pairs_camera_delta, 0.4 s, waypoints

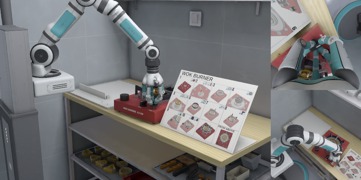R 91 56 1666, 3 96 27, -69 -17 70, 10, tips 0 -15 146, 24 -8 146, 6 9 146, -7 10 146, -24 -8 145. Base. Camera 626, -1 -96 -28

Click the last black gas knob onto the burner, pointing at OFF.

position x=-1 y=+9 z=+3 rotation rx=+0.0 ry=+0.0 rz=+0.0 grip=-10 thumb thumb_x=+0 thumb_y=+24 thumb_z=-16 index index_x=-29 index_y=+5 index_z=-18 middle middle_x=-8 middle_y=-21 middle_z=-15 ring ring_x=+8 ring_y=-19 ring_z=-14 little little_x=+29 little_y=+4 little_z=-17 | base forward=+0 left=+0 turn_left=+0.0
